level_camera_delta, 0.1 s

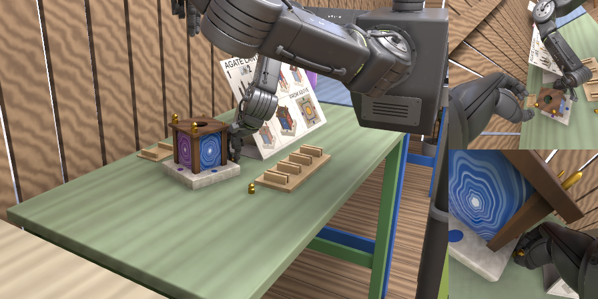R 16 481 1157, 0 100 0, -61 0 79, 8, tips 12 27 105, 20 47 106, 5 49 106, -8 33 55, -18 33 50. L -68 119 1017, 0 100 0, 0 0 -100, 27, tips 12 -20 105, 20 -59 106, 5 -59 105, -8 -33 55, -18 -33 50. Base. Camera 502, 0 36 93, 100 1 0

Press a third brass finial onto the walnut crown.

R500500500500500500492t502514495i499495497m500494497r500500497l501500498 L500500500500500500501t500500500i500500500l500500500 B500500500
